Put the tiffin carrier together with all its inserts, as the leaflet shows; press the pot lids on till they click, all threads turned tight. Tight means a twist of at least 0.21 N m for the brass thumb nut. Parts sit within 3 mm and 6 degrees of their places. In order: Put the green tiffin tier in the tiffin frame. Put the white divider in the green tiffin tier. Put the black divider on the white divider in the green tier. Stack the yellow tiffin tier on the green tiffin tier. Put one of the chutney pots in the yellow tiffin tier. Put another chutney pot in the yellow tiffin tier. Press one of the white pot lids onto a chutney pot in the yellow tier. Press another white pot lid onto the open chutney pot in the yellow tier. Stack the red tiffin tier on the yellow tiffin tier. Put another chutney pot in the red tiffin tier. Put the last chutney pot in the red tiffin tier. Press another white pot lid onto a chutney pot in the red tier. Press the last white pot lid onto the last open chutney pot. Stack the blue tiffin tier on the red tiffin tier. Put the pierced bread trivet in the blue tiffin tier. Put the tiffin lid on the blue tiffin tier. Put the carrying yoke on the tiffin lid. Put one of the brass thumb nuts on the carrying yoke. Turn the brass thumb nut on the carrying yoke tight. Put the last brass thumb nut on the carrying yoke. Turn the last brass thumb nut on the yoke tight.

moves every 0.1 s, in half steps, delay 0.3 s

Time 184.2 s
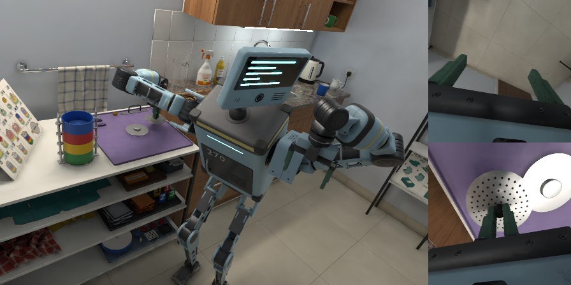C530 R456708651499600501422500438013e424633587 L594627434501600499583499444110e662601455

R444446421
R445446423
R445444423
R445446423e528484414
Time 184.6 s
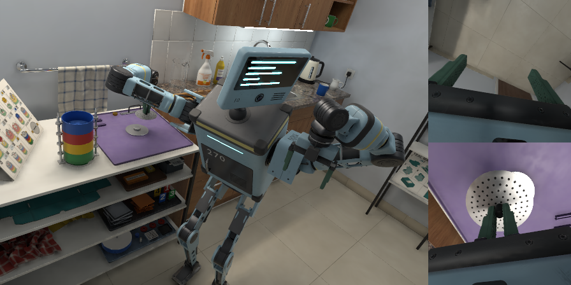C530 R444696634500600501422500438013e423627564 L594627434501600499583499444110e662601455

R445446423e532484421
R445446423
R445446423
R444446424
